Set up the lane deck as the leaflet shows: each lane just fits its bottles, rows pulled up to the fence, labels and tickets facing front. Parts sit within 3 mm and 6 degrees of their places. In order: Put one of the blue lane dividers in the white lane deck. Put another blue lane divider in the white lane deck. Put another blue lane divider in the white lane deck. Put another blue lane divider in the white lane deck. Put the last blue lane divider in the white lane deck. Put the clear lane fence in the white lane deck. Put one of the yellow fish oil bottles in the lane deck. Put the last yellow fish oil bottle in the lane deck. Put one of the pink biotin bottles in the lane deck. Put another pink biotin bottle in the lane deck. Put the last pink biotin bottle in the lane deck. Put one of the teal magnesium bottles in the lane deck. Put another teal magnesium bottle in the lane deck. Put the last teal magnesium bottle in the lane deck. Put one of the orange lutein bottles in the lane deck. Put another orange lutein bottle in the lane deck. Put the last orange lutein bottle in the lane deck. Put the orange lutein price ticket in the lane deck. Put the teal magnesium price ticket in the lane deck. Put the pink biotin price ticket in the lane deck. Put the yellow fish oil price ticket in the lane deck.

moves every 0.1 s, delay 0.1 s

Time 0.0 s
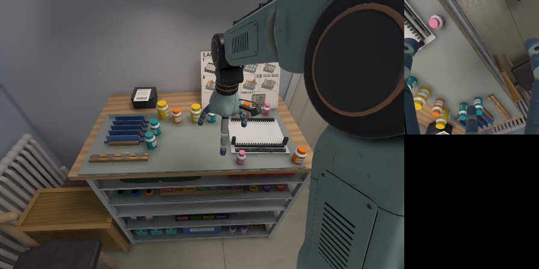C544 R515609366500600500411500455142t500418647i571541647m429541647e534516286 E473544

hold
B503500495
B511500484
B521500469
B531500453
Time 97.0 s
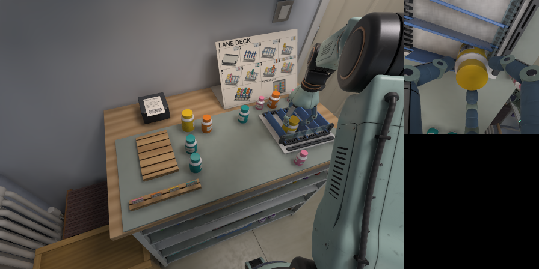C550 R588640387500600500508500400055t500465646i531518647m469519646e562536314 E481550

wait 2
R500493500
R499486500500499500500t500496500i503501500m497501500
R491482500
R480483501500497500500t500497500
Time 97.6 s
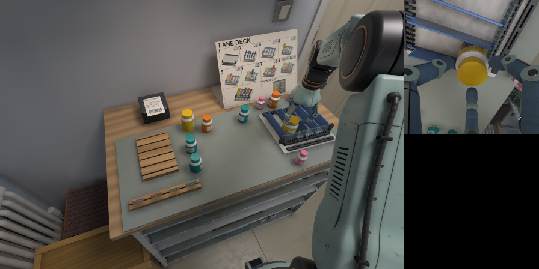C550 R588637387500600500508500400056t500464646i531518647m469518646e562535313 E481550

R468486504500493500500
R457490505499488500500
R451494506499481500500
R449495506500476501500
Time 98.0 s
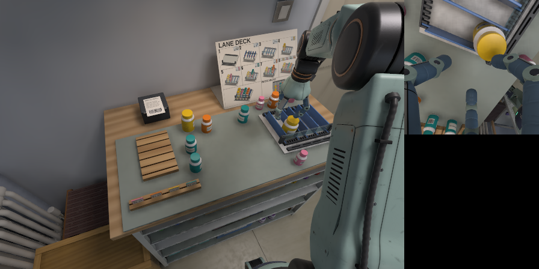C550 R574631388500600500519500402061t500461646i534519647m467519647e556532311 E481550

R448496505500473501500
R448497505500472500500
R448498506500472500500
R448499507500472501500
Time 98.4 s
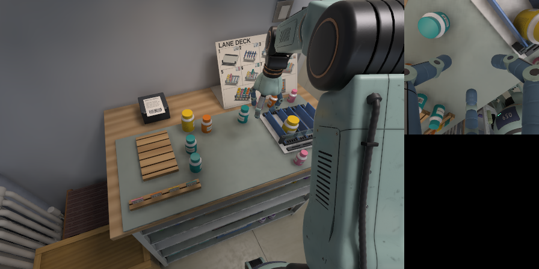C550 R552629391500600499555499417061t500461646i534519647m467519647e547531311 E481550

R448500506500472501500
R449500506500473501500
R447501506500472501500
R448502506501473501500
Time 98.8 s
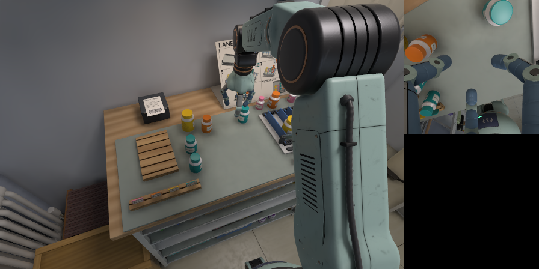C550 R532629393501600499582499443061t500461646i534519647m467519647e538534313 E481550

R448503506501472501500
R449504506500472501500
R449505506500476500500
R451506506500480500500
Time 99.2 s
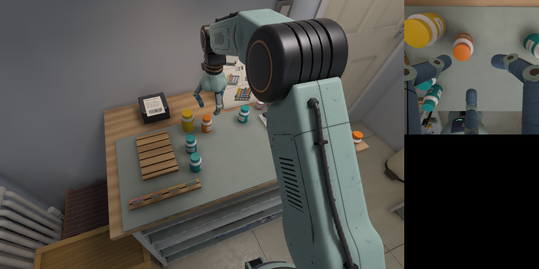C550 R506630397500600500599500487061t500461646i534519647m467519647e528540317 E481550

R458507505500486501500
R465509504500492501500
R477509503
R486508502
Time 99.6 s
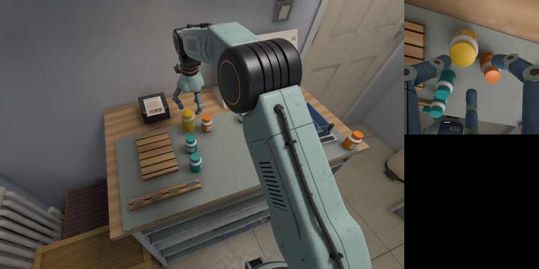C550 R487633399500600499600500509061t500461646i534519647m467519647e519548321 E481550

R494505501
hold
hold
hold
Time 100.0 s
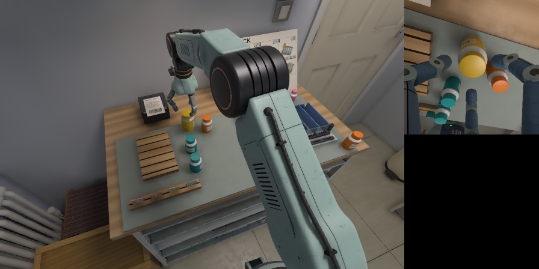C550 R484635399500600500600500509061t500461646i534519647m467519647e517551322 E481550

hold
R501507500500499500500
R502515501
R502518501
R501515501
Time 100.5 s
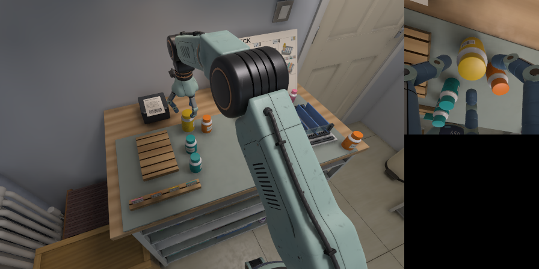C550 R484638399500600500599500510061t500461646i534519647m467519647e517552322 E481550

R500509500
hold
hold
Rt500505500i495497500m504498500
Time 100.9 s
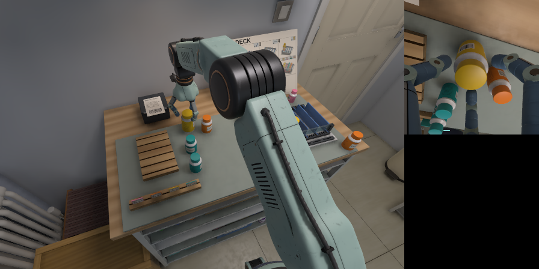C550 R484642399500600499599500510061t500461646i534519647m467519647e517553323 E481550

hold
Ri495497499m504498500
Rt500505500i495497499m504498500
Ri495498500m504498500
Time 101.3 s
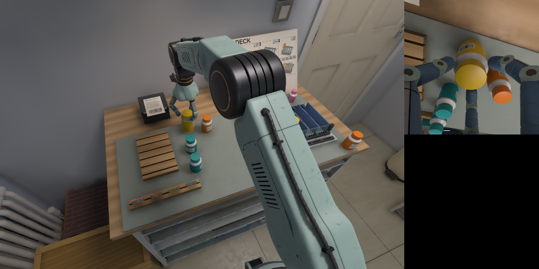C550 R484642399500600500599500510052t500466646i529516647m470517646e517553323 E481550

Rt500504500i496498500m504498500
Rt500504500i496498500m504498500
Rt500504500i496498500m504498500
Rt500504500i496498500m500499500
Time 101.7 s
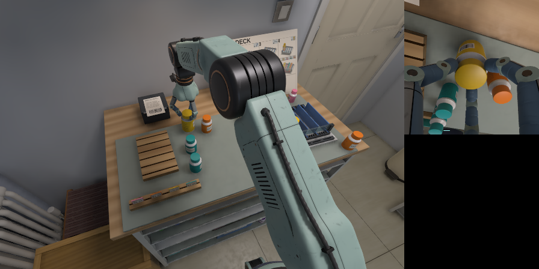C550 R484642399500600500599500510041t500471647i524514647m474515647e517553323 E481550

Rt500501499i498499499m503498499
Rt500506498i493495497m509495497
Rt500508497i490494495m513493495
Rt500509497i489494495
Rt500510497i488493495m513492495
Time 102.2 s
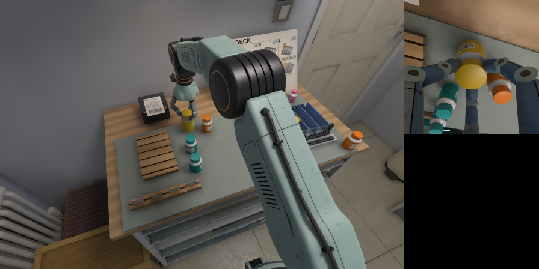C550 R484642399500600500599500510039t500472646i523513646m476514646e517553323 E481550

Rt500511496i487493494m514491494
Ri486492494
Rt500511496
R500498500
R500492500
R500484500
R500474499
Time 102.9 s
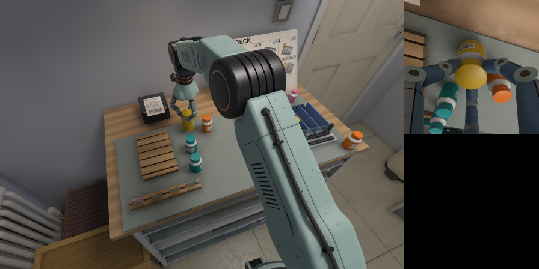C550 R484641399500600500599500510038t500473646i522513646m476514646e517553323 E481550

R501465499
R502460500
R506462500
R519472500500503500500
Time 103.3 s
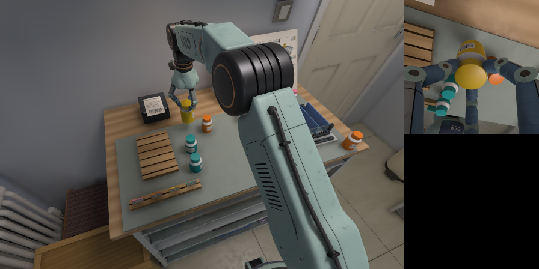C550 R484627399500600500599500510038t500473646i522513646m476514646e518549320 E481550

R533483501500507500500
R544490501500514500500
R550493501500520500500
R553495501500525500500
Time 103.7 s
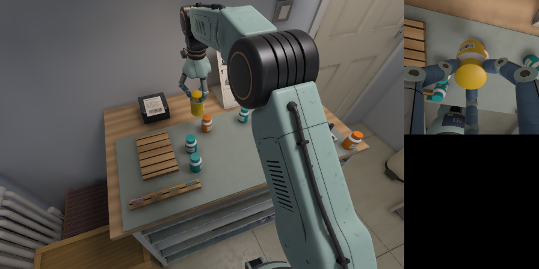C550 R497618400500600500600500499038t500473646i522513646m476514646e525542318 E481550

R553496501500527499500
R553497502499528499500
R553499502499528500500
R554500502500529500500
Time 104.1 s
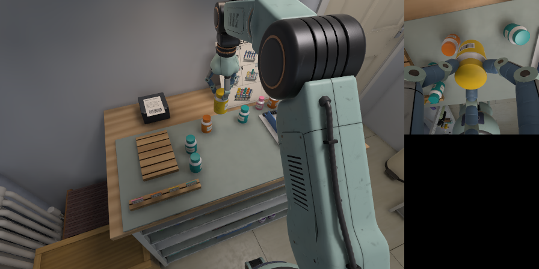C550 R520617400500600500592500460038t500473646i522513646m476514646e535537316 E481550

R553501501500529499500
R554502501500529499500
R553503501500529499500
R554504502500529499500
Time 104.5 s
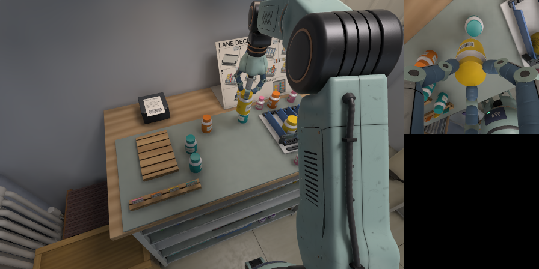C550 R544617401499600500566500425037t500473646i521513646m476514646e544536315 E481550

R554506502500528500500
R552507501500525500500
R550508501500521499500
R543511501500514499500
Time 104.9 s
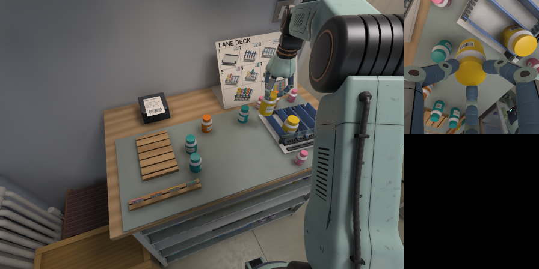C550 R568620401499600500529500404037t500473646i521513646m476514646e554538317 E481550

R534512501500508499500
R522512501500504499500i488491495m513490494
R511510501
R504506500
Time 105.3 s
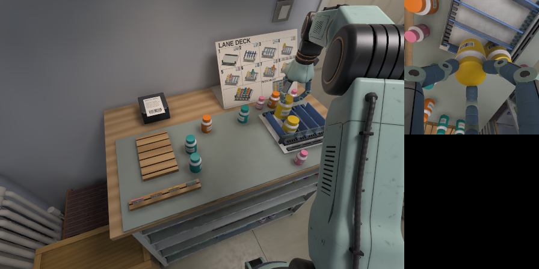C550 R583625402500600500515500401037t500473646i521513646m476514646e560541320 E481550

hold
hold
R499499497
R499500495
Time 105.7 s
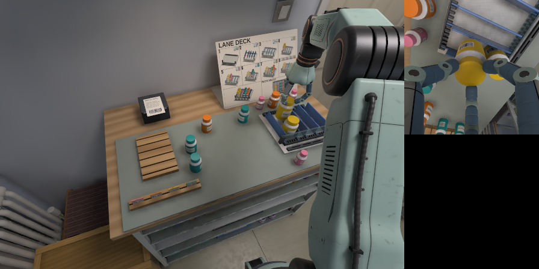C550 R584626402500600500515500401037t500472646i521513646m476514646e561542320 E481550

R499505496t500512495i489490494
R500512498
R500518499
R500522498
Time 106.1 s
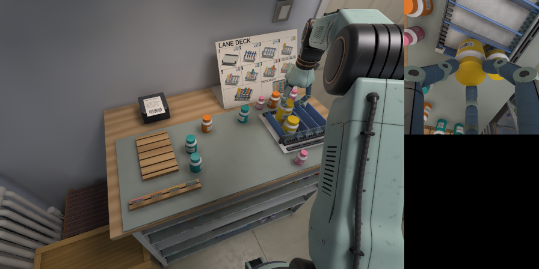C550 R584629400500600500515500401037t500472646i522512646m476513646e561541319 E481550

R500520498
R501514498
R501509499
R500505500
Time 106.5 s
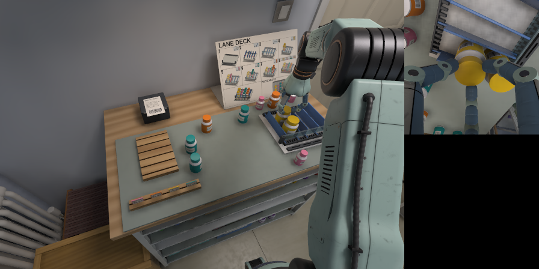C550 R584637399500600500515500401037t500472646i522512646m477513646e561543321 E481550

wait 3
R500502500t500506498i494495498m506495498
Rt500500501i499500500m500500501
Rt500498500i502501500m498501500
Rt500496500i504502500m496502500
Rt500494499i507504500m495503499
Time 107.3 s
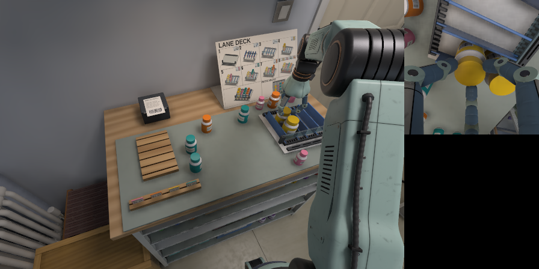C550 R584638399500600500515500401040t500470647i523513646m475514647e561543321 E481550

Ri507504500m495503500
Rt500498500i505503500
hold
hold
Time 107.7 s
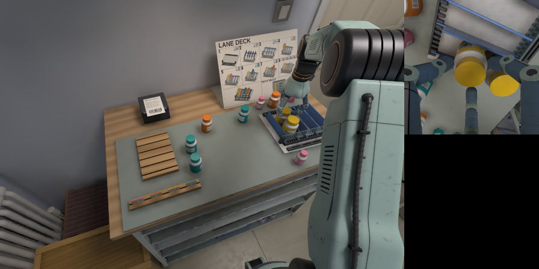C550 R584639399500600500515500401053t500465646i530517646m470517646e561543321 E481550

hold
R500492500
R500483499500499501500t500504500i496498500m504498500
R501478492500494501500
R503477484500487500500t500504500
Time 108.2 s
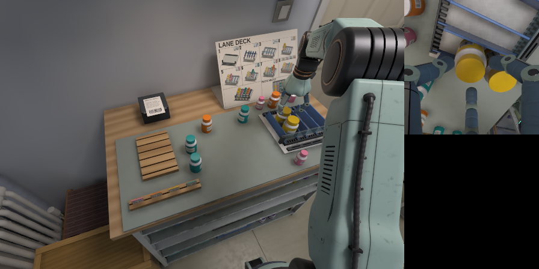C550 R584635399500600500515500401052t500466646i530517646m470517646e561542320 E481550

R504483479500478500500t500501500i499500500
R504491478500470500500t500505499i494497498m506496498
R503496479499466500500t500501500i498499500m502499500
R503498479499466500500t500506499i492496498m507496498
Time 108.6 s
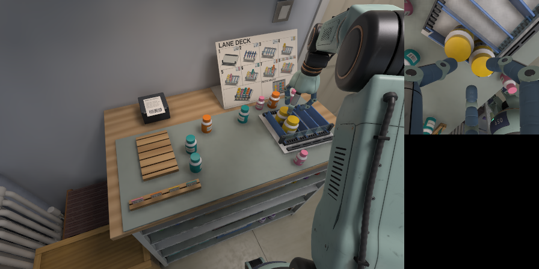C550 R585628391500600500545500411044t500470646i526515646m475515646e560534313 E481550

R503499479500466500500t500501500i500500501m501500500
R503500479500466500500t500499501i502501501m498501501
R503501479500465500500
R504502480500465500500
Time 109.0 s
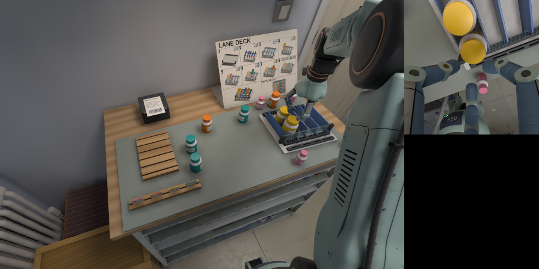C550 R586627382500600500584500445037t500473646i523513646m478513645e559529306 E481550

R504503480499465500500
R504504479499465500500
R503505479500465500500
R503506480500465500500
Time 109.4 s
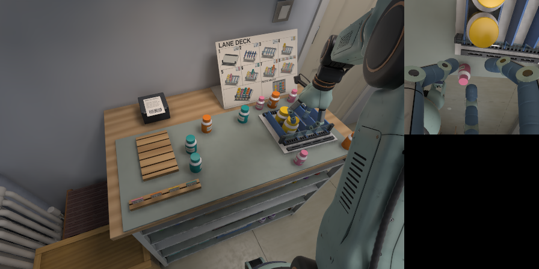C550 R588629373500600500600500495041t500471647i525514646m475514646e559525301 E481550

R503506481500466500500
R503508480500465500500
R503509481500465500500
R503511482499466500500
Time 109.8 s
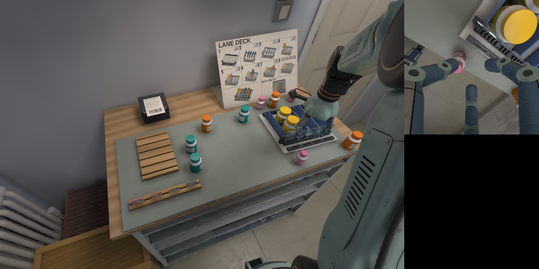C550 R589631364500600501589500546041t500471647i525514646m475514646e558522296 E481550

R503514483499470500500
R503517484500475500500
R502517488500484500500
R501515493500493500500
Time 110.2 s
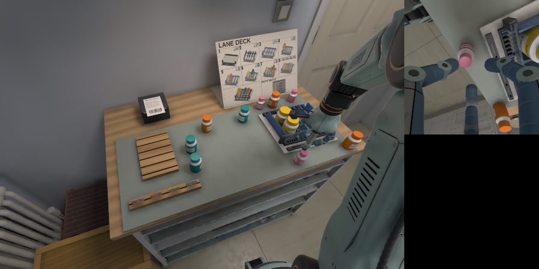C550 R591638356500600500559500580041t500471647i525514646m475514646e559521295 E481550

R500509498500498500500
hold
hold
hold
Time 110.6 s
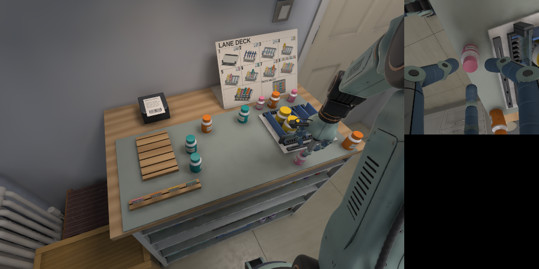C550 R591642355500600500554500584041t500471647i525514646m475514646e560522296 E481550

R500507499
R499515499
R499517500
R500514501
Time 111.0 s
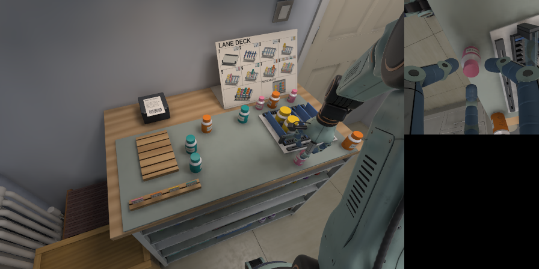C550 R591646354500600500554500584041t500471647i525514646m475514646e560523298 E481550

R500508500
hold
hold
Rt500505500i496498500m504498500
hold
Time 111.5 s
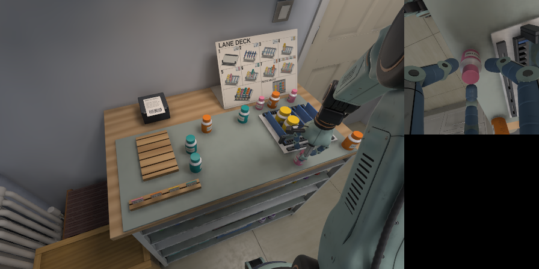C550 R591649354500600500554500584041t500471647i525514646m475514646e561524300 E481550

Rt500506500i496498500m504498500
Rt500505500i496498500m504498500
Rt500505500i496498500m504498500
Rt500505500i496498500m504498500
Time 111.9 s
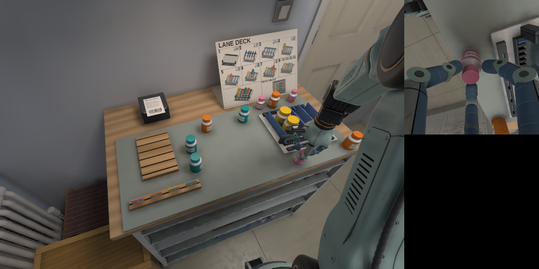C550 R591649354500600500554500584031t500478647i521512646m479512646e561524300 E481550

Rt500505500i496497500m504498500
Rt500505500i496497500m504497500
Rt500501500i496497500m500499500
Rt500502499i499499499m502499499
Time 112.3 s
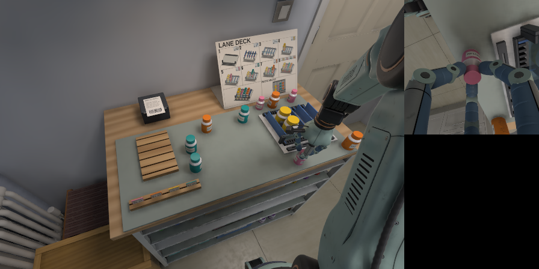C550 R591649354500600500554500584022t500483647i517510647m483510647e561524300 E481550

Rt500507496i494496496m508495496
Rt500511495i489494494m513493493
Ri490494495m511493494
Rt500509496
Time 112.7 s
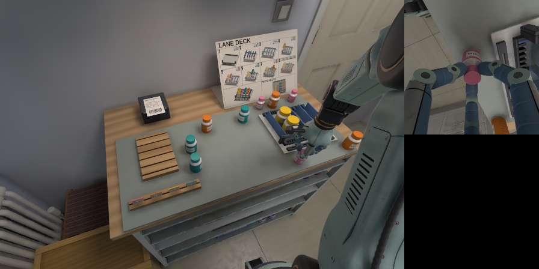C550 R591649354500600500554500584019t500484646i516509646m484510646e561524300 E481550

hold
hold
R500492500500499500500
R500483501500496500500
R501476503500488500500
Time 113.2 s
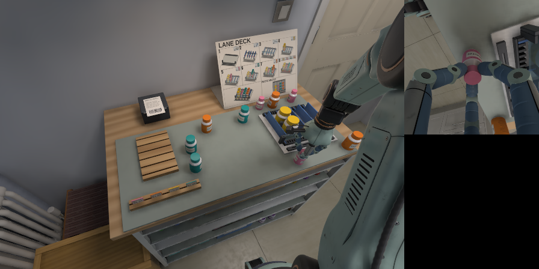C550 R590647354500600500554500584019t500484646i516509646m484510646e561523299 E481550

R502473506500478500500
R503473509500470500500
R503477510499467500500t500509496i488494494m512492494
R503480512499465500500t500511495i487493493m513492493
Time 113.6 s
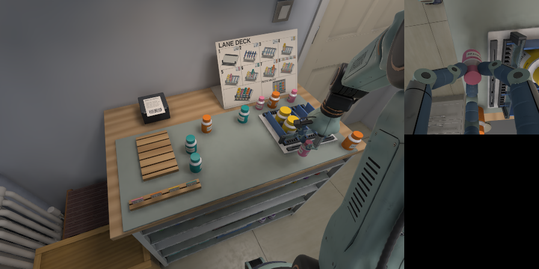C550 R591636357500600501526499597019t500484646i516509646m484510646e559521295 E481550

R504483514500465500500t500512494i486492492m515491492
R504484516500464500500
R505484517500464500500i486492493
R505485518500464500500
